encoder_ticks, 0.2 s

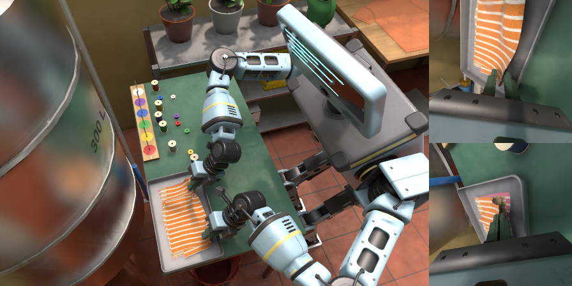R joints 135 13 -106 98 -116 74 1, 595 -5 44, 56 0 -83, -83 -2 -56, 2. L joints 125 43 -94 116 55 -77 -11, 583 171 42, 57 0 -82, -82 -1 -57, 17. Torso joints 299. Base. Camera 647 458 983, -15 -54 -82, -96 27 0
3583,2194,846,3159,725,2887,2057,2,3468,2535,973,3363,2677,1171,1919,17,299,0,0,2048

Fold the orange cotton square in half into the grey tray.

3583,2194,846,3159,725,2887,2057,4,3469,2535,974,3365,2678,1170,1919,20,299,0,0,2048
